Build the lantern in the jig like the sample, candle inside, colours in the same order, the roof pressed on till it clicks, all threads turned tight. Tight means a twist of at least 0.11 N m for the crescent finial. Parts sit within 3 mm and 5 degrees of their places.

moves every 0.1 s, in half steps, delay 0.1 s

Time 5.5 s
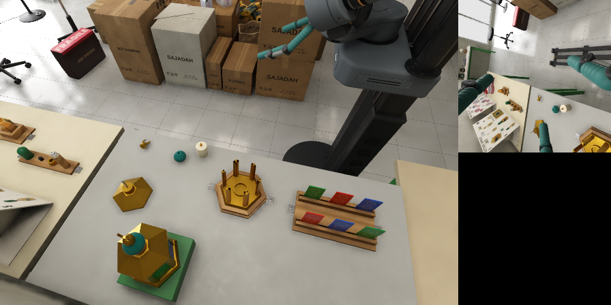C555 R520577393435558549575535556128e578510410

hold
B501500503
B504500509
B509500518
B514500528
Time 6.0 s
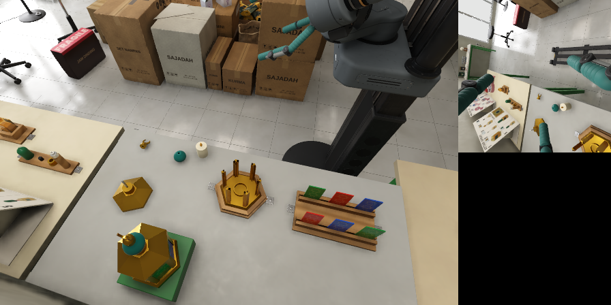C555 R520577391434558548574535557128e577510409

B518500538
B522499546
B525497553
B529496560
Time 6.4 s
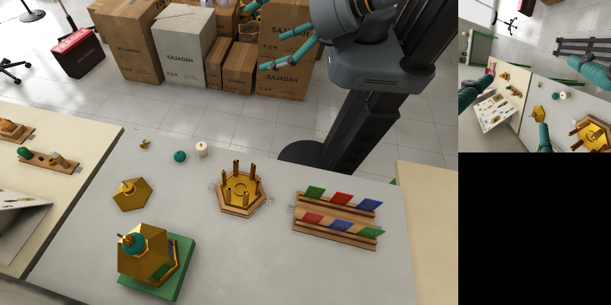C555 R518577380429558540566535566128e573510406

B532495565
B535493571
B537490574
B538487577
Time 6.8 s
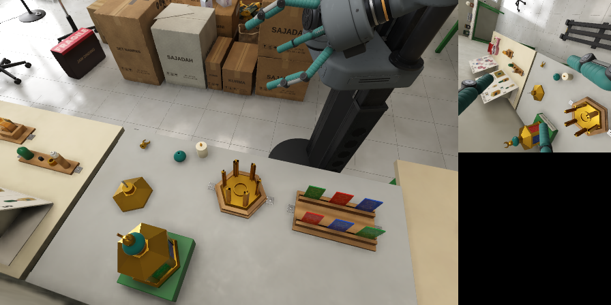C555 R518577364422558525551535578128e567510401

B539485579
B538482580
B536480579
B534479578
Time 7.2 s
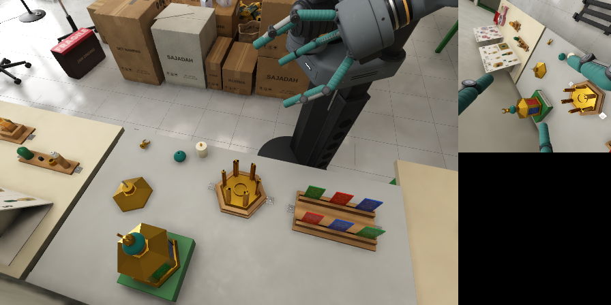C555 R521577350419558505531535588128e560510397

B531478574
B528477571
B524478566
B520479560
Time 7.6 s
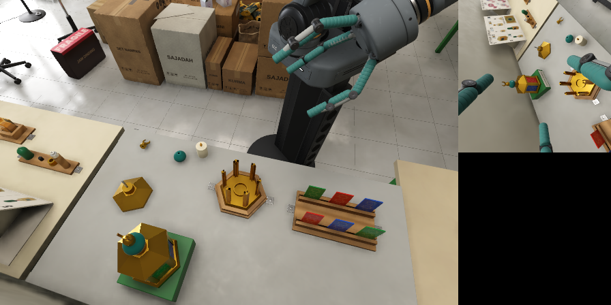C555 R529577342420558487510535593128e556510396

B517481553
B514483546
B510486537
B508489529
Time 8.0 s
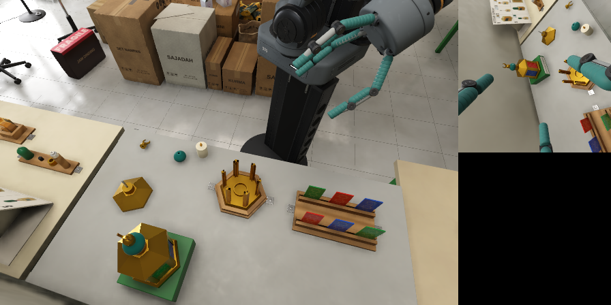C555 R536577340423558474495535593128e554510397

B505492520
B502496510
hold
hold
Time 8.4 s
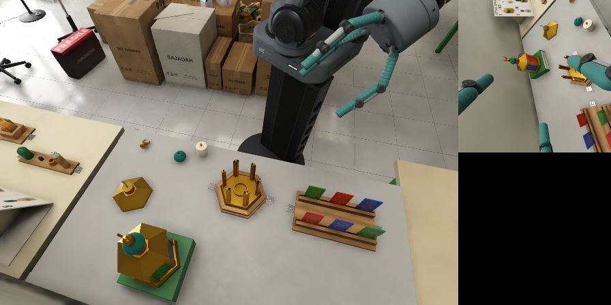C555 R539577340424558470490535593128e554510398

hold
hold
hold
R491508506501502496460
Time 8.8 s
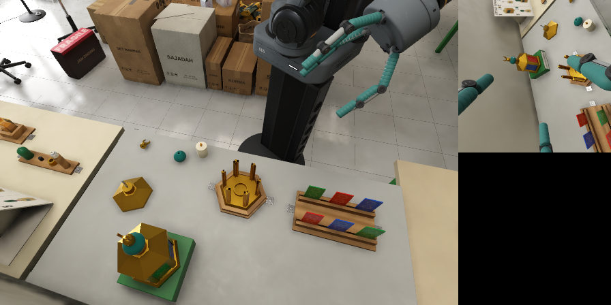C555 R539577340424558470490535593128e554510398

R479520510500506490460
R459538518499512484460
R442552528500518478460
R433562534501520471460
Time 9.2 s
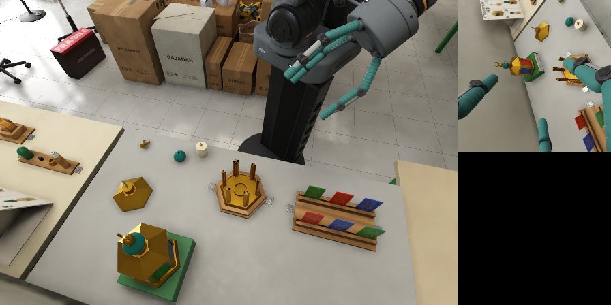C555 R532583343428564475500536593112e550509399

R429566536500522468460
R428566538500522468461
R429566536498522467500
R429568536498522467500
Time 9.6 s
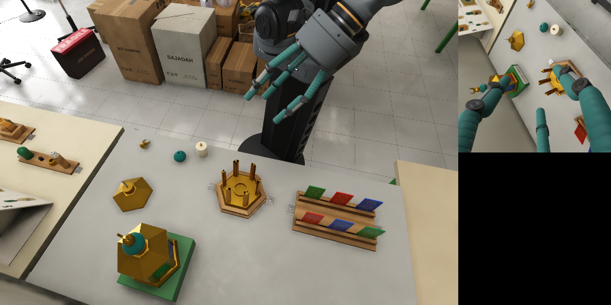C555 R516598350441579486523533591076e536509404

R429566536500520468500
R430566534500520468500
R428564533497522469500
R428564533497522469500
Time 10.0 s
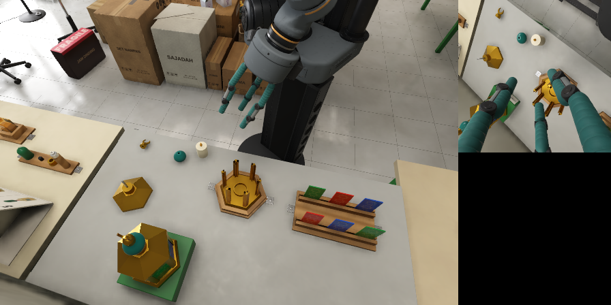C555 R500613358460591495546525585060e525509408

R428564533499520470500
R430564531499520470500
R430564531499522470500
R431560530498520472500
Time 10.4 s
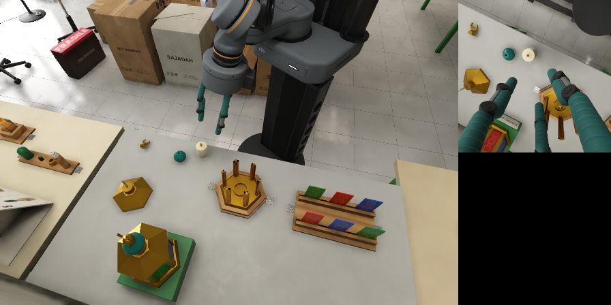C555 R484628366482598500564512576060e511511405

R437554527497518476500
R455540520498512482500
R475524512498508489500
R489510505
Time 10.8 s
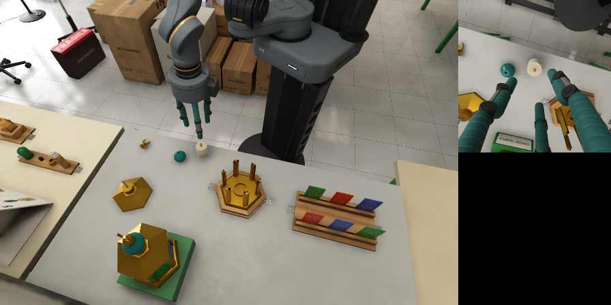C555 R472639371499600500574500567060e494517401

hold
hold
R500500500
R500510500e500510500
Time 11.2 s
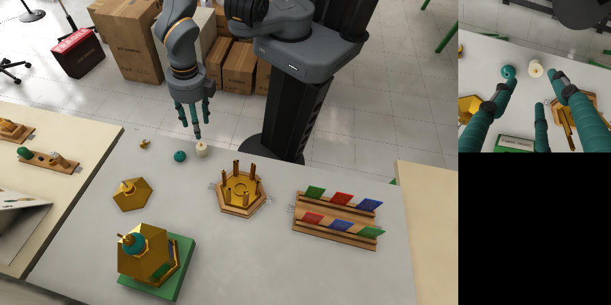C555 R471639371500600500575500567060e492518401

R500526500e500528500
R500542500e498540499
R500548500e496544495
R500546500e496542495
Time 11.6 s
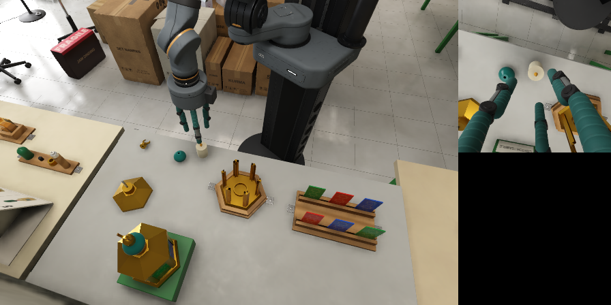C555 R471646371499600500574501567060e491524401

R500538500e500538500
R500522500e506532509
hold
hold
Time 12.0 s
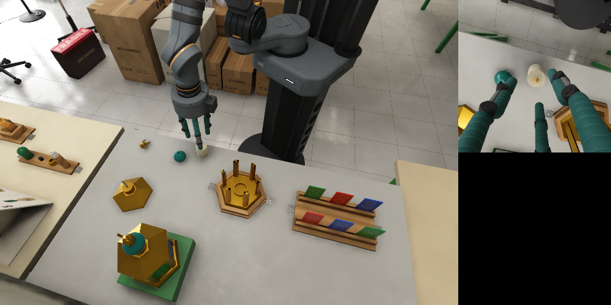C555 R471653372499600500575500567060e491532401

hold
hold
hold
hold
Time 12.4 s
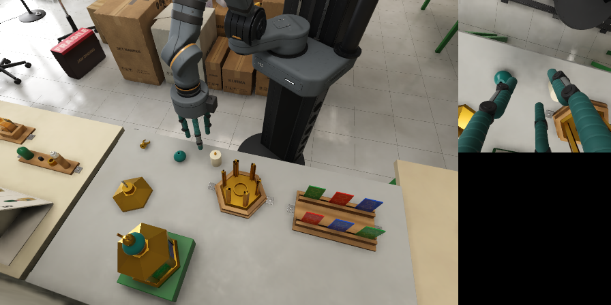C555 R471653372499600500575500567060e492532402

hold
hold
R509502494500502500500
R518502488500506500500
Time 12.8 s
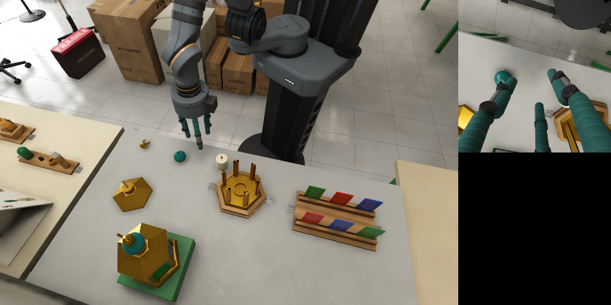C555 R471653371499600500575500566060e492532402

R535500478501510498500
R548500470501514498500
R556502465500516500500
R553502466500516500500
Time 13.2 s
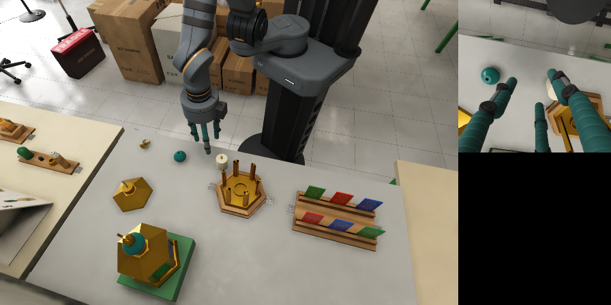C555 R480653366500600500580500560060e495532398

R539500476500512500500
R524500487498508499500
R511500495
hold
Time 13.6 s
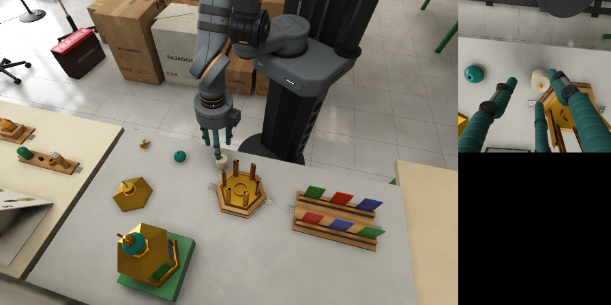C555 R487654361500600500585500553060e501532394

hold
R502504494500510500494
R504506491500520500500
R506506487501526498500
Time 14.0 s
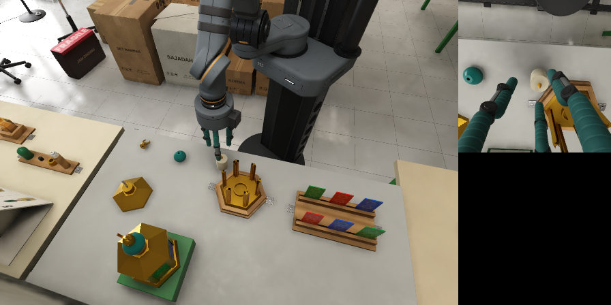C555 R488654361500600500588500548056e501532393

R508506488501530498500
R507506490500528500500
R504506491499522502500
R503514495500512500500
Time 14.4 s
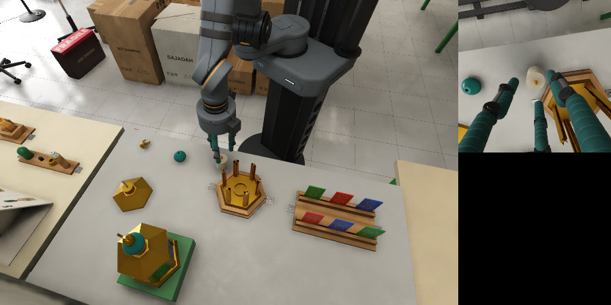C555 R489655358500600500596500529054e502533390

R501526498500504500500
R498540499
R500548500
R500542500
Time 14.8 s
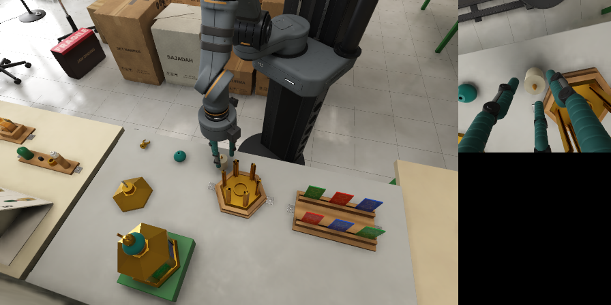C555 R489662358500600500597500526054e500536385

R500528500500500500476
R500514500
R502506501
hold
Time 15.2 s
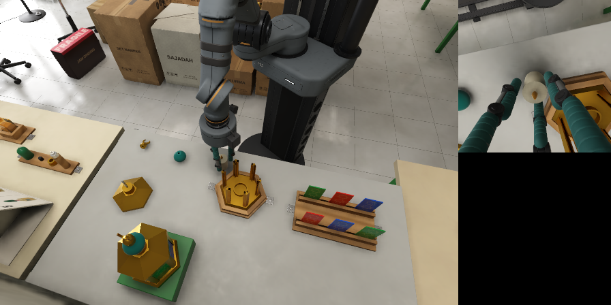C555 R489668358500600500597499526041e498540381

R500500500
hold
hold
R500488500
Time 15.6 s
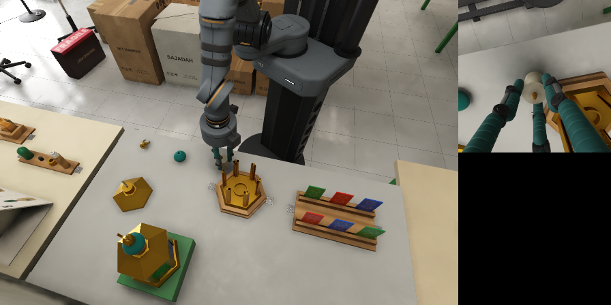C555 R490668358500600500597500526036e498540380

R500472500
R500446500
R500422500
R503406499
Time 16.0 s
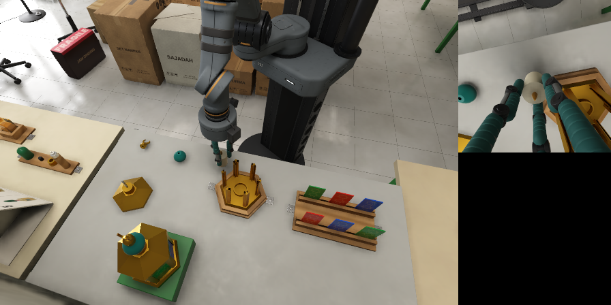C555 R489659358500600500597500526036e500536385

R503400495
R512404476
R524416455
R538446431
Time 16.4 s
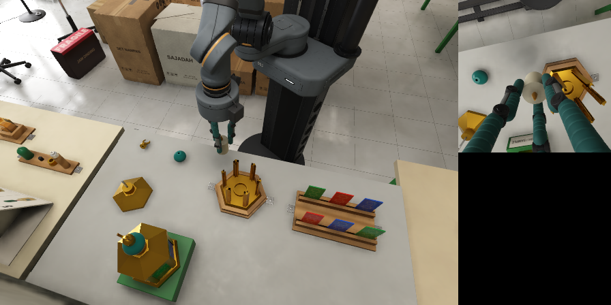C555 R491638354500600499597500525036e507527398

R548474414
R550498410500502500500
R544516419
R528546449
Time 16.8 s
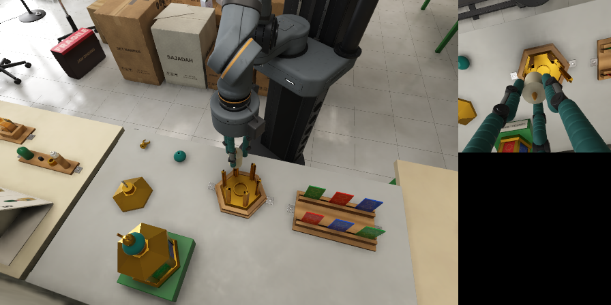C555 R501633337500600501597500524036e512529388

R512570476
R502580494
R500576500
R499558502
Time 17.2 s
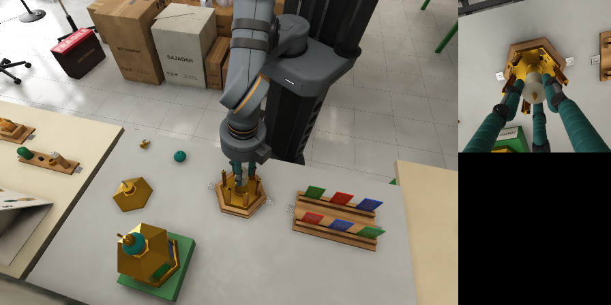C555 R504648332500600501597500525036e513535377

R499536502
R499516502
R500504500
hold
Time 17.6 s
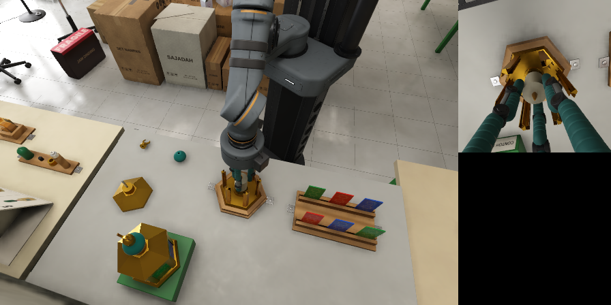C555 R504655332500600500597500525036e512539373

hold
R500508500
R498516499501502498500
R498518499
R498514499
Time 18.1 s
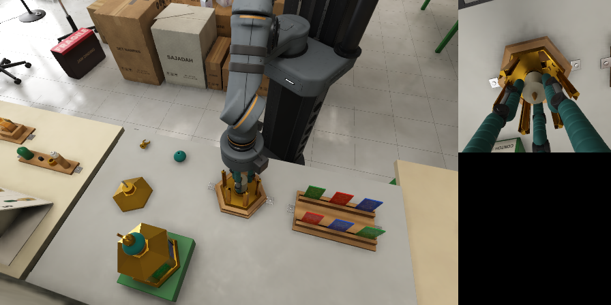C555 R504657332501600501597499524036e512540371

R500512500
R502512501
R500512500
R500512500
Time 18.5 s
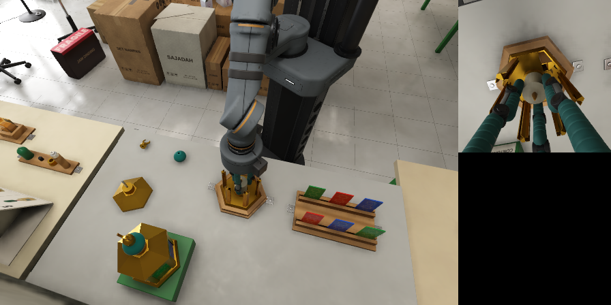C555 R504660332501600500597499524036e511542370

hold
R500502500
hold
hold
R500500500500500500512
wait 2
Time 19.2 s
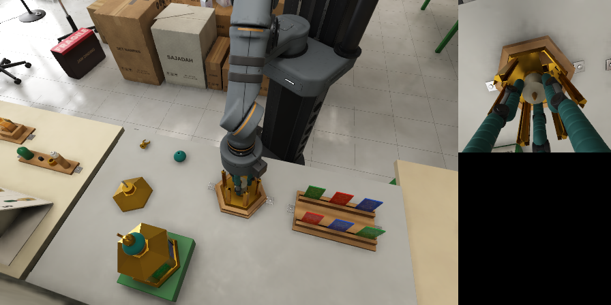C555 R504662332501600500597499524036e511542369

hold
hold
hold
hold
hold
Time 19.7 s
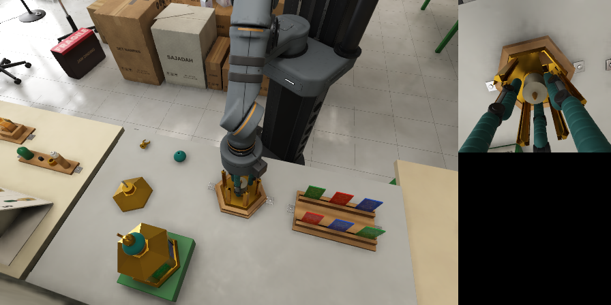C555 R504662332501600500597499524048e511542369

R500494500
R500480500
R500458500
R500430500
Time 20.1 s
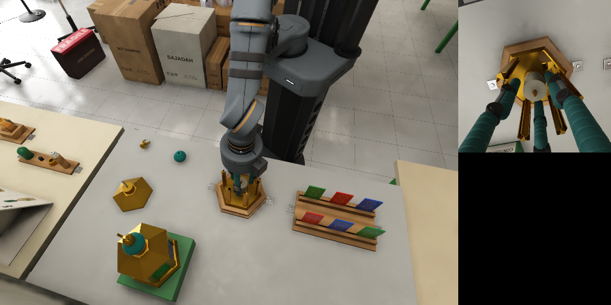C555 R504658332501600500597499524048e511541370

R510416500500498500478
R527420497
R555446492503500499500
R586484489
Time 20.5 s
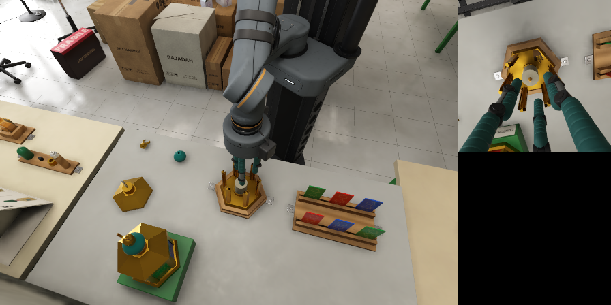C555 R508641331501600500597499524040e515534379

R604510487502500501500
R610516486
R610516486
R610516486
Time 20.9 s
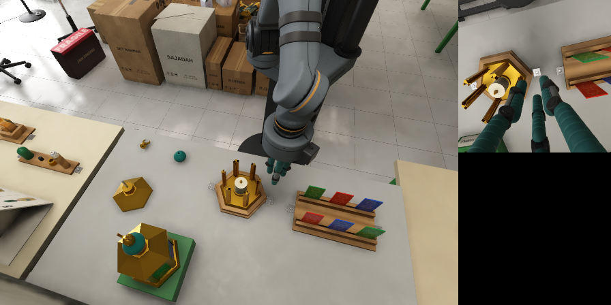C555 R530643328500600501597500524026e527533376

R604516487
R597514487
R576510489
R551506494
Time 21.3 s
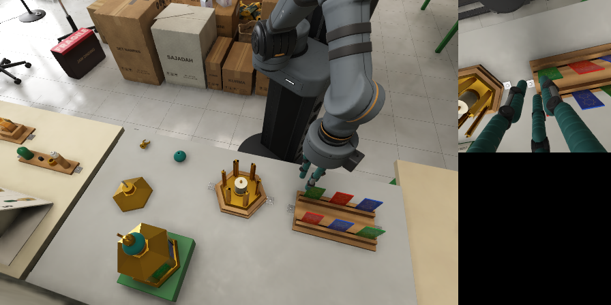C555 R553646325500600501597500524026e540535371

R527504497
hold
hold
hold
